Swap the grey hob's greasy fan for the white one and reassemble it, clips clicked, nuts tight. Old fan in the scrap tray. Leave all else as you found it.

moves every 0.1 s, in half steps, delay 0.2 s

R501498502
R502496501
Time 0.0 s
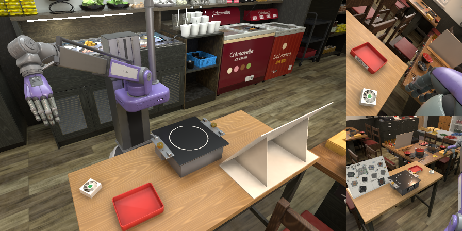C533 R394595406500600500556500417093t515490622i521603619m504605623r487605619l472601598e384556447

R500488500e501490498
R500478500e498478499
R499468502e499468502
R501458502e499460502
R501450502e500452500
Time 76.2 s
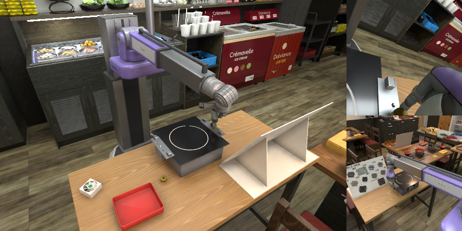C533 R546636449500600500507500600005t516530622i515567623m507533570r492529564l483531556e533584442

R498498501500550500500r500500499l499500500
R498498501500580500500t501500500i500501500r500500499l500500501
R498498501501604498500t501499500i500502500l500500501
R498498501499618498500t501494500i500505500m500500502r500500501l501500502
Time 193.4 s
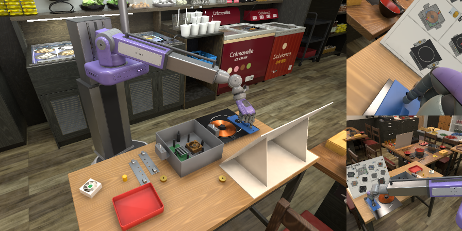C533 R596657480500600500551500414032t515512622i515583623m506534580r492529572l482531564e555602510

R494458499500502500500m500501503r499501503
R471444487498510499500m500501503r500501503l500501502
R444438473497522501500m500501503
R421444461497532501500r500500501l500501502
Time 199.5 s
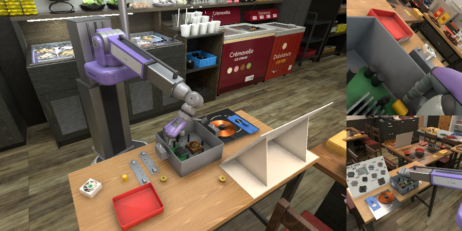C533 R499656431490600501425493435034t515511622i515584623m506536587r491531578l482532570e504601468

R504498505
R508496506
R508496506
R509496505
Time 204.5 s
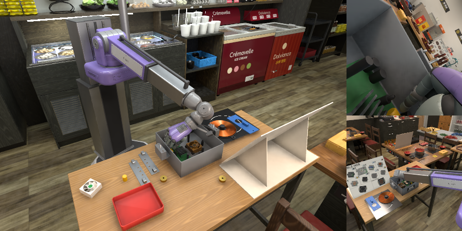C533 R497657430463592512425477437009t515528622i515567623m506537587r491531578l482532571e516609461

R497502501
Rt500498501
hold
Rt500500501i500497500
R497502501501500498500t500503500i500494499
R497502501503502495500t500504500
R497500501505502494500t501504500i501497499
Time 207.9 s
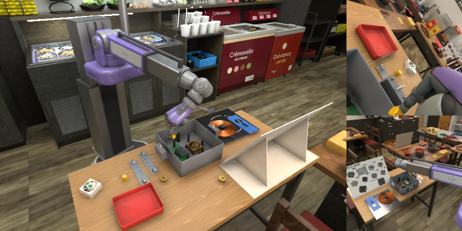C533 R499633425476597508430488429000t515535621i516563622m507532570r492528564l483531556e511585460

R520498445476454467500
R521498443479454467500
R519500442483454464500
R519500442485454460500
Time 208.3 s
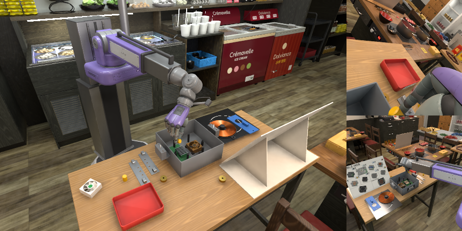C533 R504632414495599489451488414000t515535621i516563622m507532570r492528564l483531557e501582463

R519500442487454460500
R519502442489454460500
R518508439493454461500
R518518439496454460500
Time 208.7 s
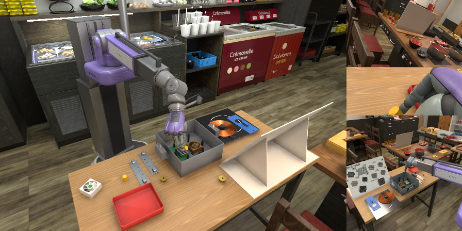C533 R509632403523596484477489403000t515535621i516563622m507532570r492528564l483531556e487584459

R518528435499454459500
R518542435502454458500
R517554432505456460500
R516568434507458461500
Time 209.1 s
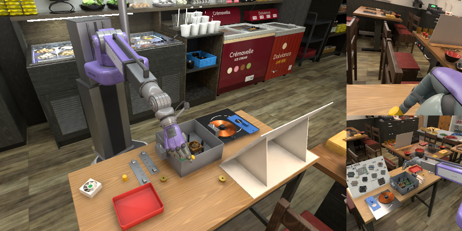C533 R515637390553585497508491401000t515535621i516563622m507532570r492528564l483531556e472594441

R516580439508460463500
R513582453506468471500
R509576471505480482500
R504556488503490490500
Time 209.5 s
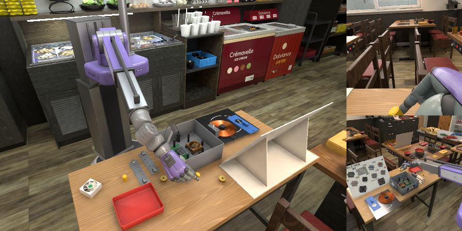C533 R519649380568572515530491405000t515535621i516563622m507532570r492528564l483531556e466608423

R499528497
hold
hold
hold
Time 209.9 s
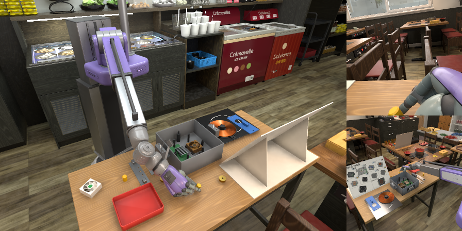C533 R520658378571568520535491407000t515535621i516563622m507532570r492528564l483531556e464621414

R500498500
hold
hold
Rt501504499
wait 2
R500502500501500503500t501504499i500496499m500500501
R500508500502500505500t501503499i500497499r500501499l501500502
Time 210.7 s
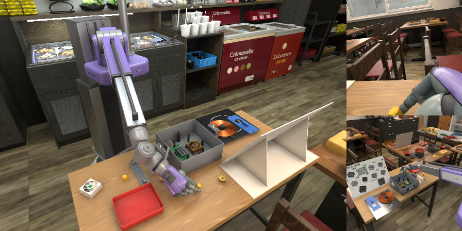C533 R520658377571568520535491407000t515535621i516562622m507532570r492528564l483531556e464621414

R499510502i500498500m500501502r500501500
R499508502m500501503r499501501l501500503
R499506502t500502500l500500503
R499506502502500501500t500504500i500495499m500500503r499500501l500500503
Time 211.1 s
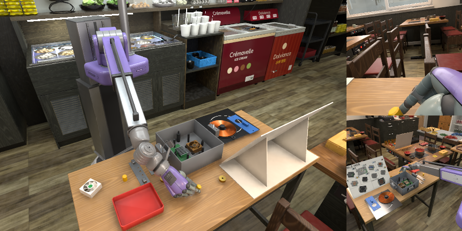C533 R520660377569569521535493407000t515534621i516563622m507532571r492529565l483531557e465621414

R497504501503500504500l500500503
R496502500506500505500t501506499i501495499m500500502l501500503
R496500500r500501500
R496500500m500500501
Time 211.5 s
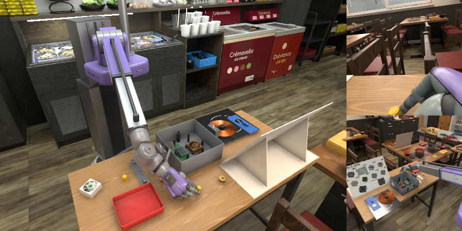C533 R520661377568570522536494407000t515535622i516562622m507533575r492529568l483531560e465622413

Rm500500501
Rt500504499r500500499
hold
hold
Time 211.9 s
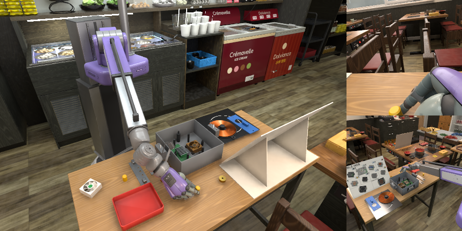C533 R519661377567570523536497407000t516535622i516563622m507533576r492530569l483531561e465621413

hold
hold
R498500504
hold
hold
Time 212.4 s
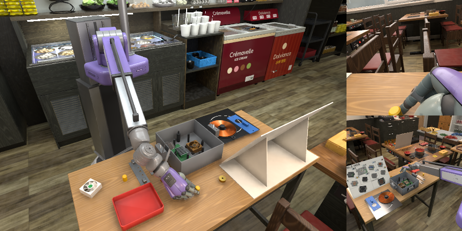C533 R519661377567570523536496407000t515535622i516562622m507533576r492530569l483531561e465621413

hold
Ri500497500r500500499
Rt500501500i500499500r500500499
Rt500499500i500501500r499500500l500500499
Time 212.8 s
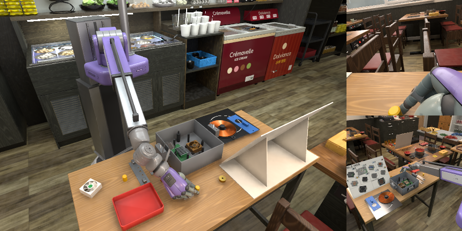C533 R519661378567570523536496407000t515535622i516562622m507533576r492530569l483531561e465622413

Rr499500500l500500499
Rt500499500i500501500r500500499l500500501
Rt500498500i500501500r501500500l500500501
Rt500496500i500503500
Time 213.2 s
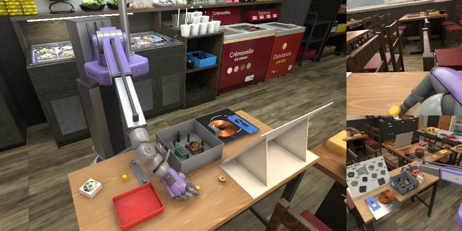C533 R519661378567570523536496407000t516534622i516564622m507533576r491530569l483531560e465621413

Rt500489500i500508500m500501503r500500503l500500502
Rt499483499i499512500m500502507r499500505l500501506
Rt499482499i499511500m500502507r499501506l500501507
Rt499486499m500501505r500501503l500501502
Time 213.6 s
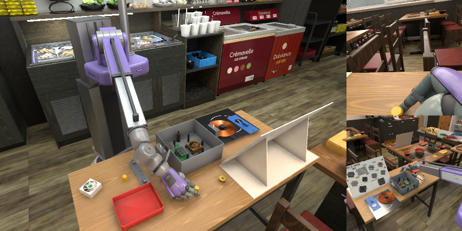C533 R519662378567570523536497407008t516528622i516569623m507534578r492530571l482531562e465622413

Ri500502500m500501503r500501503l500501502
Rt499496500i500499500m499501503l500501502
Rt499500500l500500504
Rt499502500r500500501
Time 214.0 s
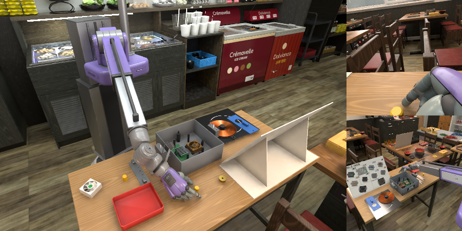C533 R519662378567570523536497407029t515513621i515577623m507535584r492531576l482532566e465622413

Rt499503500l500500502
Rt499504500
Rt499504500
Rt499505499
Rt499505499
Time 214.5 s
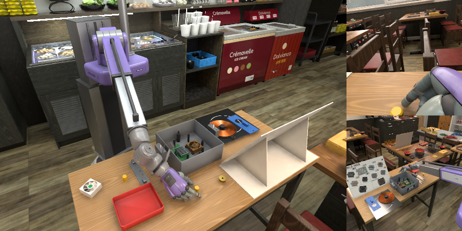C533 R519661378567570523536497407026t515515621i515576623m506536586r492531578l482532570e465621413

hold
Rt500502500
Rt500500501
Rt500499502
R497494501
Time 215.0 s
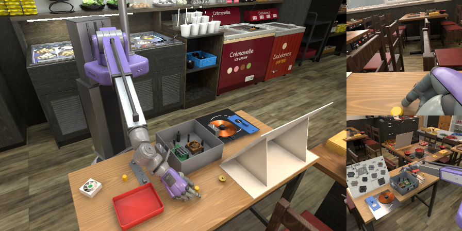C533 R519662378567570523536497407021t515521621i515576623m506536586r492531578l482532570e465622413

R497478501t500498501
R499456502499500502500
R502426514497500505500
R502406530496498512500
R503398556493496519500
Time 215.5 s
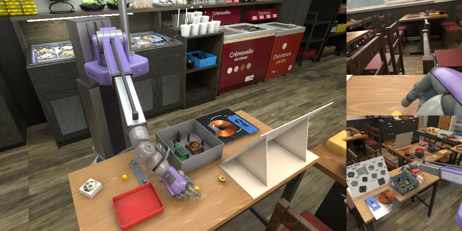C533 R519658377567571523536496407022t515519622i515576623m506536586r492531578l482532570e464618413

R504404574491494527500
R508428597487492534500
R508452610484490539500
R509476622481490544500
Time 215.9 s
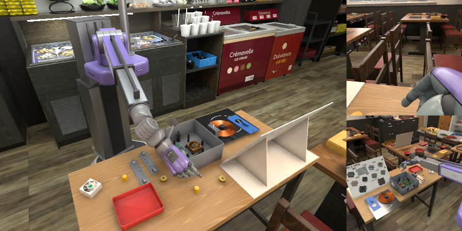C533 R519638389555581520538497408022t515519622i515576623m506536586r492531578l482532570e469594428

R510490624481490544500
R510496627480490546500
R510500624481488544500
R510518620482490543500
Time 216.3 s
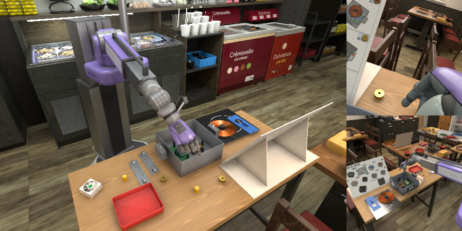C533 R520635408533594513544497410022t515519622i515576623m506536586r492531578l482532570e475586447

R508540606484490539500
R504558570489494526500
R502562530
R499544506
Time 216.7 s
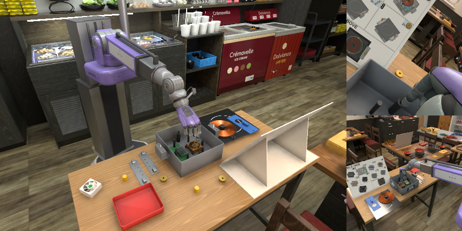C533 R521638431505600502550499413022t515519622i515576623m506536586r492531578l482532570e485585470

R500520500
hold
hold
hold
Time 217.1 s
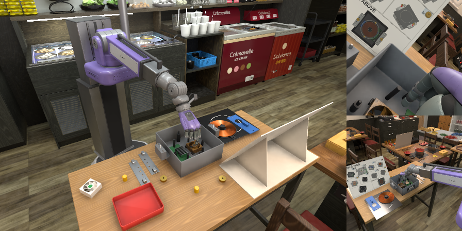C533 R521647434500600500551500414022t515519622i515576623m506536586r492531578l482532570e487592474

R497508501t500496500i500504500
R497520501t500493500i500507500
R498530499t500490500i500510500
R498534499t500492500i500508500
R497536501
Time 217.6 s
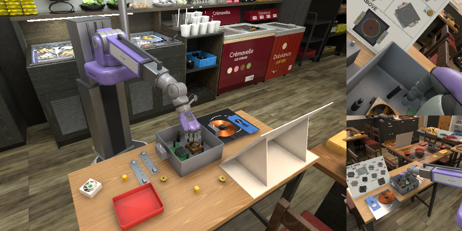C533 R521649434500600500551500414030t515514622i515581623m506536586r492531578l482532570e487595474

R497536501
R497524501t500499500
hold
hold
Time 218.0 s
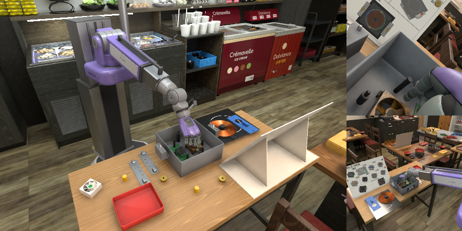C533 R521656434500600500551500414039t515508622i515587623m506536586r492531578l482532570e487599474

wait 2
Rt500502500i499499500
Rt500505500i499496501
hold
Ri500494500
Rt500501500
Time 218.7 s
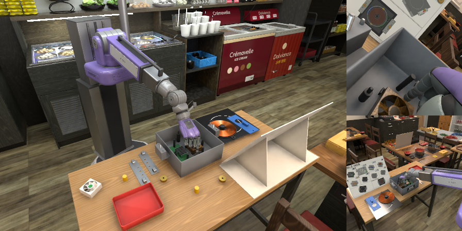C533 R521657434500600500551500414037t515509622i515586623m506536586r492531578l482532570e487600474

Ri500496500
Rt500502500i500500501
Rt500503500
hold
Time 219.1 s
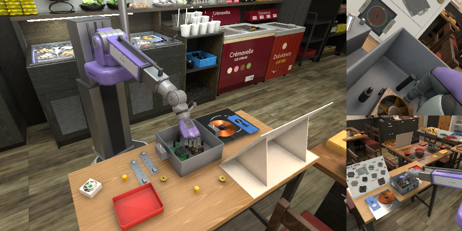C533 R521657434500600500551500414032t515512622i515581623m506536586r492531578l482532570e487600474

Rt500505499i500493500r500500499
Rt501510499i501487500m501499496r500499496l501500497
Rt501515498i501483499m501498496l502499496
Rm500498496r500499496
Rt501515497m500498496r500499496l501499496
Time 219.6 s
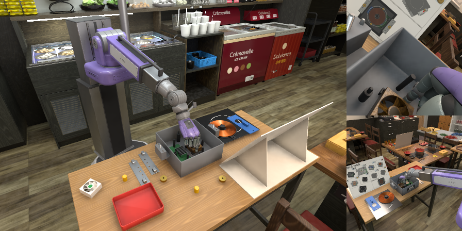C533 R521657434500600500551500414029t515513622i515580623m506535584r492531576l482532568e487600474

Rm500498496r500499496l501499496
Rm500499496r500499496l501499496
Rm500499496r500499496l501500496
Rt501514498m500499496r500499496
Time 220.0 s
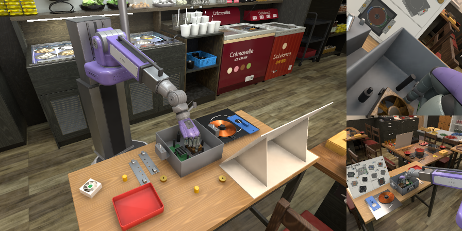C533 R521657434500600500551500414027t515514622i515580623m507533579r492529572l483530563e487600474

R500494500m500499496r500499496l500500498
R500484500m500499496r500499496l500500498
R498462499
R497436501m500500497r500500497l500501499
